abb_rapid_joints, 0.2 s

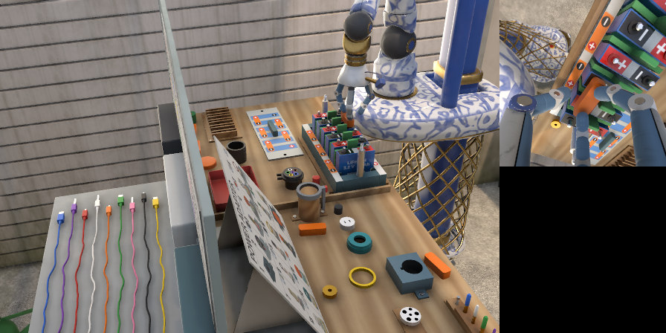R joints -28 3 17 130 -2 47 46, 287 221 134, 1 0 -100, 100 1 1, 36, tips 0 -26 146, 23 12 145, -22 12 145. Torso joints 533. Base. Camera 785 1513 838, -12 -83 -54, -98 18 -5
MoveAbsJ [-28.0,2.8,17.0,130.0,-1.8,46.7,45.6], vmax, fine, tool0;
g_MoveTo 35.9;
Set_thumb [0.0,-26.1,146.5];
Set_index [23.1,12.3,145.1];
Set_middle [-22.4,12.5,145.1];
Set_torso [532.7];
Set_base [0.0,0.0,0.0];

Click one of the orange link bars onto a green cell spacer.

MoveAbsJ [-27.9,3.8,17.0,130.3,-1.4,46.0,45.1], vmax, fine, tool0;
g_MoveTo 37.6;
Set_thumb [0.0,-26.0,146.5];
Set_index [23.0,14.3,148.1];
Set_middle [-22.9,13.5,147.1];
Set_torso [531.5];
Set_base [-0.1,-0.1,0.0];
